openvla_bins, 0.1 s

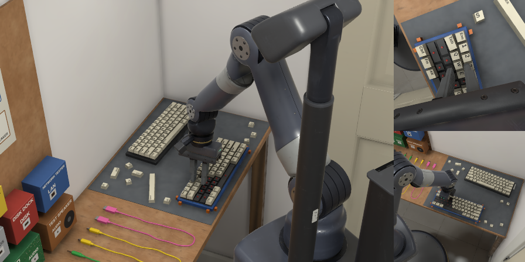R 5 134 1855, -4 87 49, -91 -23 34, 21. Base. Camera 1252, -2 -80 -59

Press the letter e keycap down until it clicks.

128 128 128 128 128 128 67 128 128 128
